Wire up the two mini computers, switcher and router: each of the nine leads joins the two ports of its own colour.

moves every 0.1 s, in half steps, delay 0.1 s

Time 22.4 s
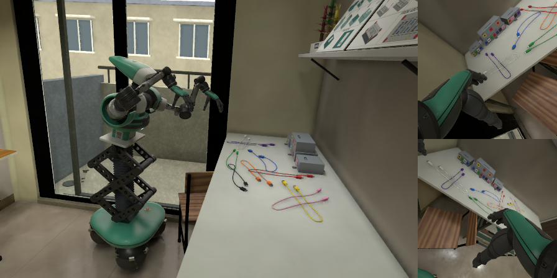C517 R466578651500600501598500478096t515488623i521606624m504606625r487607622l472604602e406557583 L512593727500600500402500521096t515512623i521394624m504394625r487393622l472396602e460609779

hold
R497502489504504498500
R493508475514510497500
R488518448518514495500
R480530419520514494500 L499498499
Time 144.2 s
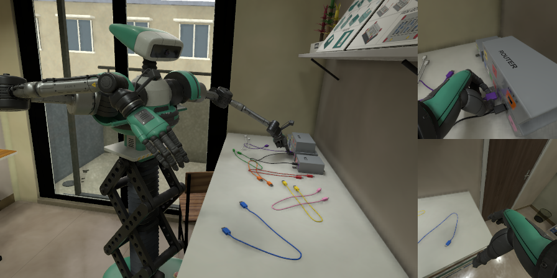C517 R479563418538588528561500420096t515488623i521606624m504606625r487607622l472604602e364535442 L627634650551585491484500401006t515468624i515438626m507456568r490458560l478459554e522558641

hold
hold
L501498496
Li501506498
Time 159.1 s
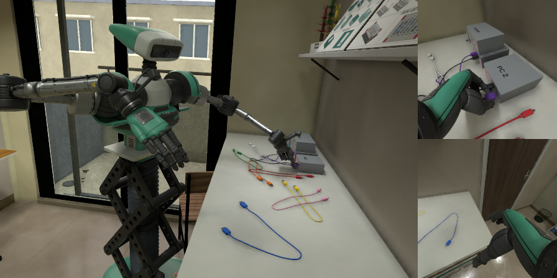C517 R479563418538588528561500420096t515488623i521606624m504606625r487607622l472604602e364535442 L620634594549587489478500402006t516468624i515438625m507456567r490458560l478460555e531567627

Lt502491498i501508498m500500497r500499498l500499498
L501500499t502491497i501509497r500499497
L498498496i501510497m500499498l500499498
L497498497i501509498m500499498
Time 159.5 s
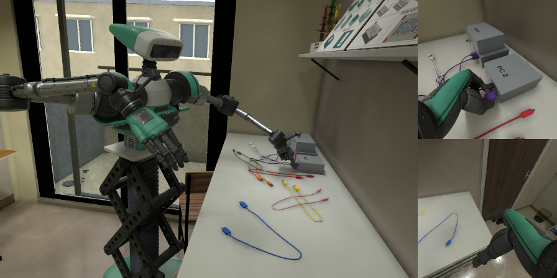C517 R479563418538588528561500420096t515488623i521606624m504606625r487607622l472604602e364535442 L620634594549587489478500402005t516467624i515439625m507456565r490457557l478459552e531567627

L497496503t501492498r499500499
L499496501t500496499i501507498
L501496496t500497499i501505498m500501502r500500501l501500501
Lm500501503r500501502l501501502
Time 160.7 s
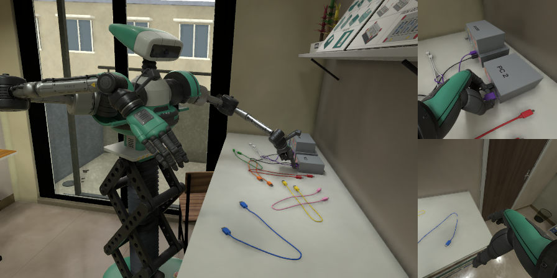C517 R479563418538588528561500420096t515488623i521606624m504606625r487607622l472604602e364535442 L620634594549586486478497402006t515468624i516439625m507455564r490457557l478459552e530567628

L503500497t503488497i502511497r500499499
Lt503490497i502510497l500500499
hold
Lt502492498i501509497
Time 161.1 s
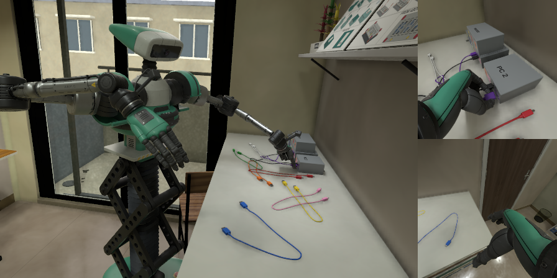C517 R479563418538588528561500420096t515488623i521606624m504606625r487607622l472604602e364535442 L620634594549586489478500402005t516467624i516439625m507456563r490457556l478458551e531568627

Lt502493498i501508497
Li501508498
L504500498503500500500t503485495i502515495m500500501r500501501l501500501
L504500498510500498500t504475491i504524490
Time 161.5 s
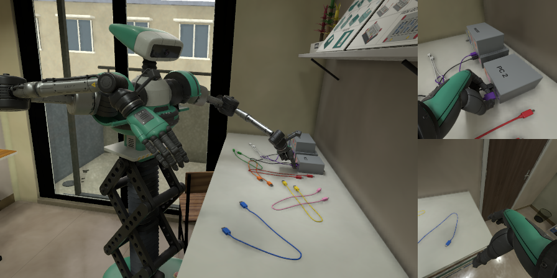C517 R479563418538588528561500420096t515488623i521606624m504606625r487607622l472604602e364535442 L620634594549586489478500402005t516467624i515439625m507456563r490457556l478459551e531568627

L506500497510500498500t505471488i506529487
L507502493501500499500i503530485m500500499r500500499
L507502493492500500500i501531484
L506506497480500504500t506473488i505530486
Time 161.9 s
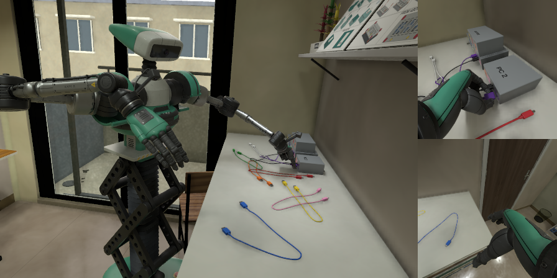C517 R479563418538588528561500420096t515488623i521606624m504606625r487607622l472604602e364535442 L620634594550586493479504402003t515466624i515439625m507456563r490458557l478459551e531568626

L507506501482500502500i506529486r500499499l500500499
L507506501494502500500
L508506500504502498500
L507502495508500500500
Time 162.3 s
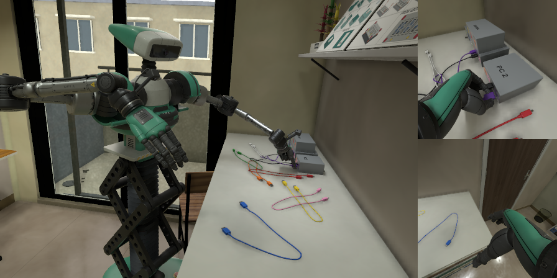C517 R478563418538588528561500420096t515488623i521606624m504606625r487607622l472604602e364535442 L620635594549586486479496402004t515466624i516440625m507456563r490457556l478459551e530567628

L507502495506500500500
L507504495503500500500
hold
L506502497
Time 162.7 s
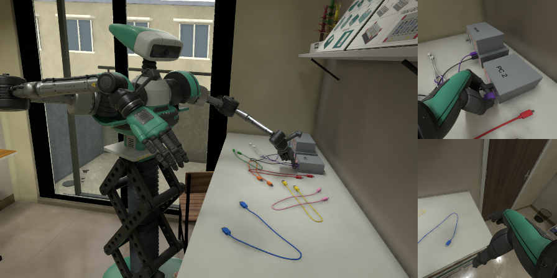C517 R479563418538588528561500420096t515488623i521606624m504606625r487607622l472604602e364535442 L621635594549586490479500402004t515466624i516439625m507456563r490457556l478459551e531568626

hold
L507502495500498500500
L508504494500492500500t507472488i506528487m499499500
L510506493500488500500
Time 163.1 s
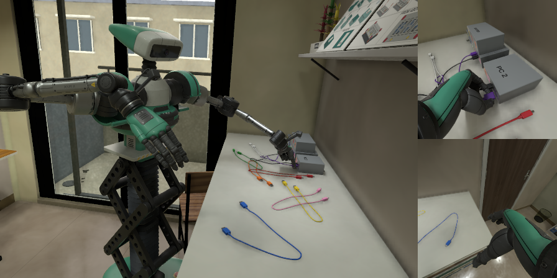C517 R478563418538588528561500420096t515488623i521606624m504606625r487607622l472604602e364535442 L621634594549586491481500402004t515466624i516439625m507456563r490457556l478459551e531568626

L511506491499486499500e513506474
L515506490499486499500
L518508489500488500500
L519508491500492500500
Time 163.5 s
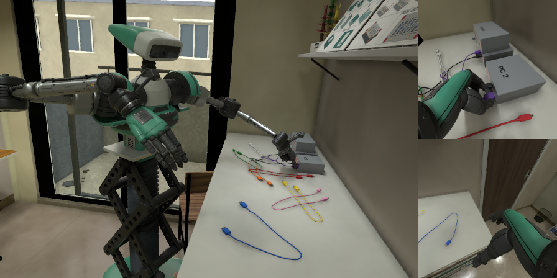C517 R478563418538588528561500420096t515488623i521606624m504606625r487607622l472604602e364535442 L621635593550586496491500400004t514466624i515439625m506455563r490457556l478459551e533570622

L519512491499496501500t504471488i506529487
L518512492
L517510494
L517508494
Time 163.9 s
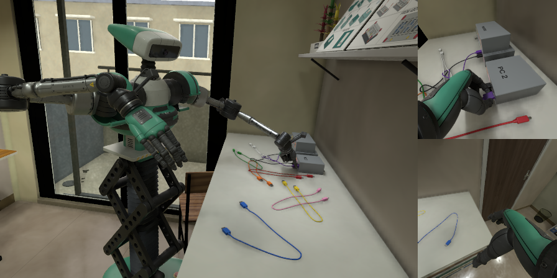C517 R478563418538588528561500420096t515488623i521606624m504606625r487607622l472604602e364535442 L622635593550587498494500400003t513464623i515438625m506455563r490457556l478459551e534571618

hold
L514510494
hold
hold
L515508495
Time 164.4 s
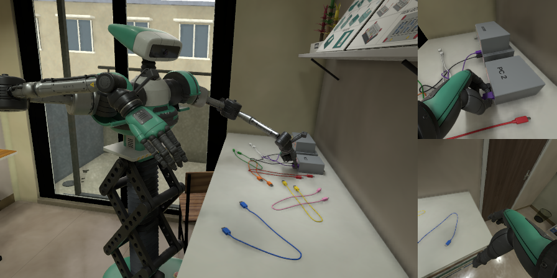C517 R478563418538588528561500420096t515488623i521606624m504606625r487607622l472604602e364535442 L623635593550587498494500400003t511464623i515437626m506455563r490457556l478459550e534571618

hold
L515508495499500499500
hold
hold
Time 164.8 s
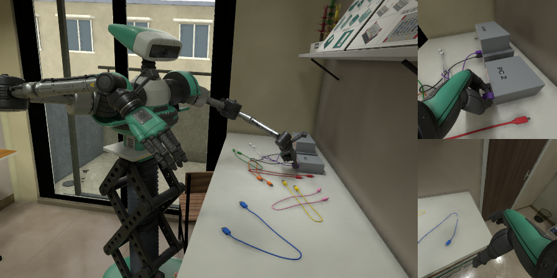C517 R478563418538588528561500420096t515488623i521606624m504606625r487607622l472604602e364535442 L623634593550586498495500400003t510464623i515437626m506455563r490457556l478459551e535571618

L508504500500510500500t504486495i503517494
L503502503500518500500t501500500i500501500
L503502503500520500500t500501500i500499500
L503502503500516500500t500501500i500499500
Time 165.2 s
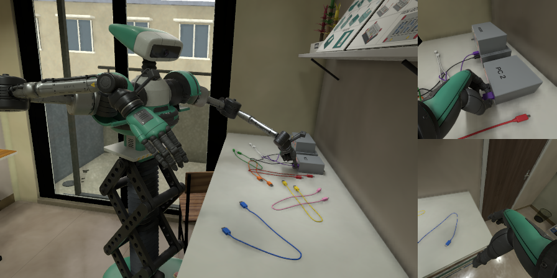C517 R479563418538588528560500420096t515488623i521606624m504606625r487607622l472604602e364535442 L623634593550586494487500401005t511465623i515436626m506455563r490457556l478459551e534570621

L500502503499510499500t500501500i500499500
L499500501499506499500t500502500i500497500
L497488503500506500500t500503500i500496500
L494474503i500496500
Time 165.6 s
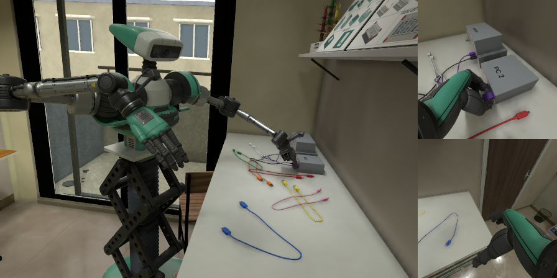C517 R479563418538588528560500420096t515488623i521606624m504606625r487607622l472604602e364535442 L623634593550586490480500402008t510467623i515434626m506455563r490457556l478459550e532569624

L483458503500502500500t500501500i499496500
L472448504t502502501i500501500m500501505r500501502l500500503
L462434506t503502501m500500506r500502506l500501503
L455424507t503502501i500503500m500501507r500502504l501502506
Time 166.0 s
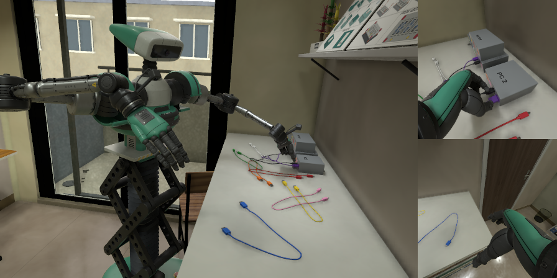C517 R479563418538588528561500420096t515488623i521606624m504606625r487607622l472604602e364535442 L618624594550586489479500402012t511470624i515431626m506456566r490458557l478459552e530565630

L452422508t502502500m500499504r500503504l500501503
L455424507t502501500m500500502r500502504l500500502
L459434506m500500502l500500502
L465450506m500500502
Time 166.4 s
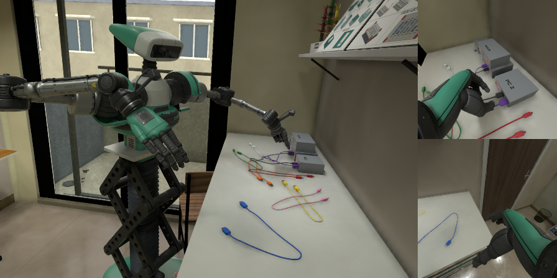C517 R479563418538588529561500420096t515488623i521606624m504606625r487607622l472604602e364535442 L608608595550586489479500402013t514472624i515433626m506456571r490461563l478460556e526557638

L480472504m500500502r500500502
L496490502m500500502r500499501l500500502
Lr500499501
Ll501500501
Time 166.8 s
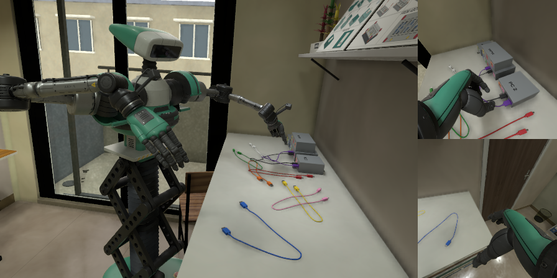C517 R479563418538588528561500420096t515488623i521606624m504606625r487607622l472604602e364535442 L605603596550586489479500402013t515472624i515434626m506456573r490460565l478460559e523553641

hold
L500500500501502501500
L500500503504504501500
L503500506508506500500
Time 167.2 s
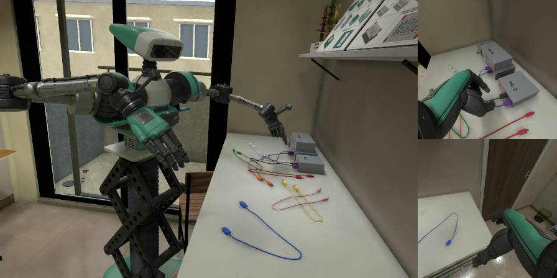C517 R479563418538588528561500420096t515488623i521606624m504606625r487607622l472604602e364535442 L605603596549587490478501402013t515472624i515434626m506456574r490460566l479460559e523553641

L505500507513510501500
L506500508516514501500
L508500512521518501500
L508500515527520500500
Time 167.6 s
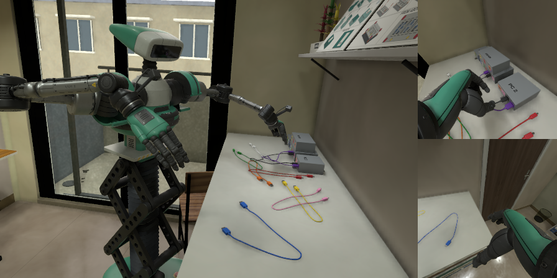C517 R479563418538588528561500420096t515488623i521606624m504606625r487607622l472604602e364535442 L606603598548588494470510405013t515472624i515434626m506456574r490460566l479460559e523553642

L509498517534522502500
L511496518538524503500
L512496519543526504500
L514494521547528505500
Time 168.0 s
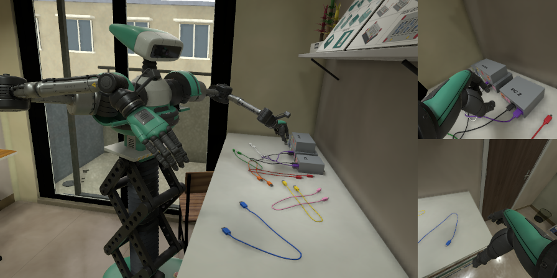C517 R479563418538588528561500420096t515488623i521606624m504606625r487607622l472604602e364535442 L608602602546588509454533418013t515472624i515434626m506456574r490460566l479460559e522553642

L511492521553530505500
L511490521560532506500
L509488519567532507500
L506486520571530509500
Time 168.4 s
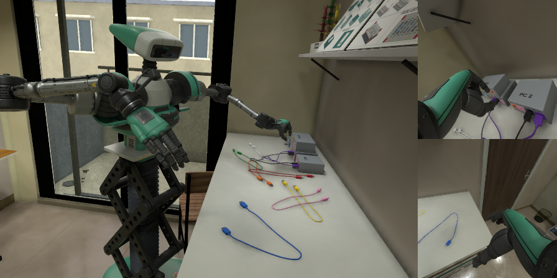C517 R479563418538588528561500420096t515488623i521606624m504606625r487607622l472604602e364535442 L611600607547581535436559451013t515472624i515434626m506456574r490460566l479460559e521553643

L506482517577528508500
L505478513582526508500
L503474508588526508500
L501470501592526506500
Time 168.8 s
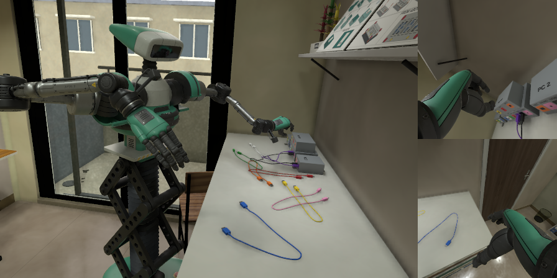C517 R479563418538588528561500420096t515488623i521606624m504606625r487607622l472604602e364535442 L612595612553554565426567504013t515472624i515434626m506456574r490460566l479460559e520553644

L501466493598526506500
L506462481605528504500
L514462464610536501500
L524468451608544504500
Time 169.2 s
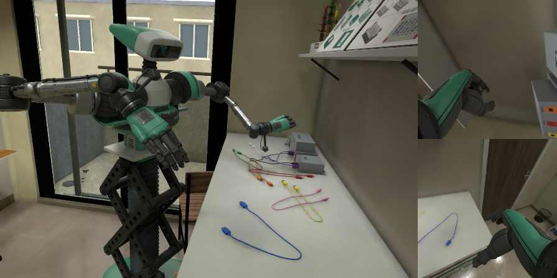C517 R479563418538588528561500420096t515488623i521606624m504606625r487607622l472604602e364535442 L614585609567500574432538562013t515472624i515434626m506456574r490460566l479460559e518552646

L525480447597546510500
Re499500501 L522492450585546514500e482462513
Re500500500 L517504455576544515500e485458510
L511514464569542520500
